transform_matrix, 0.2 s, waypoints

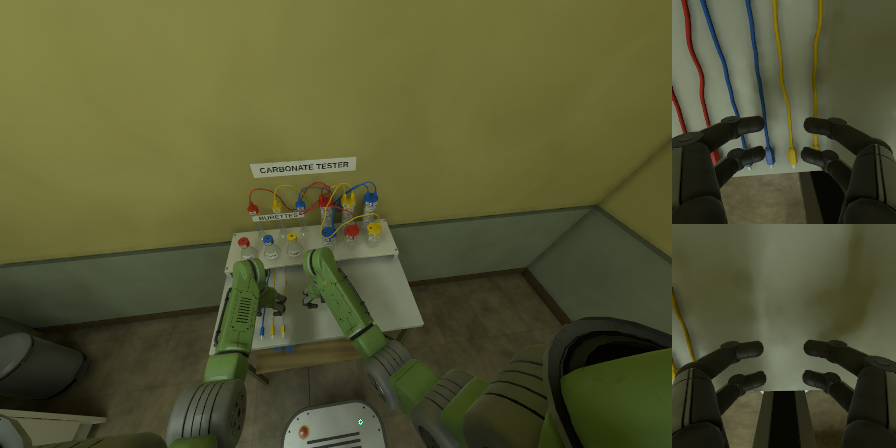R 470 -13 56, 0 0 -100, 0 -100 0, 39, tips 19 -27 130, 18 27 131, -18 27 131, -18 -28 131. L 469 182 42, 1 -1 -100, -12 -99 0, 38, tips 18 27 130, 18 -27 130, -18 -28 131, -18 27 131. Base. Camera 112 -13 838, 68 -9 -73, -13 -99 0
right matrix: 1.000 -0.003 0.003 0.470 -0.003 -1.000 -0.003 -0.013 0.003 0.003 -1.000 0.056; gripper: 0.039; thumb: 0.019 -0.027 0.130; index: 0.018 0.027 0.131; middle: -0.018 0.027 0.131; ring: -0.018 -0.028 0.131
left matrix: 0.993 -0.119 0.008 0.469 -0.119 -0.993 -0.006 0.182 0.009 0.005 -1.000 0.042; gripper: 0.038; thumb: 0.018 0.027 0.130; index: 0.018 -0.027 0.130; middle: -0.018 -0.028 0.131; ring: -0.018 0.027 0.131
base: 0.000 0.000 0.000

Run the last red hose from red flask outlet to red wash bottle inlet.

right matrix: 1.000 -0.003 0.002 0.471 -0.003 -1.000 -0.004 -0.013 0.002 0.004 -1.000 0.055; index: 0.018 0.028 0.131; ring: -0.018 -0.028 0.130
left matrix: 0.993 -0.120 0.007 0.470 -0.120 -0.993 -0.007 0.183 0.008 0.006 -1.000 0.042; index: 0.018 -0.028 0.130; middle: -0.018 -0.028 0.130
base: 0.000 0.050 0.000
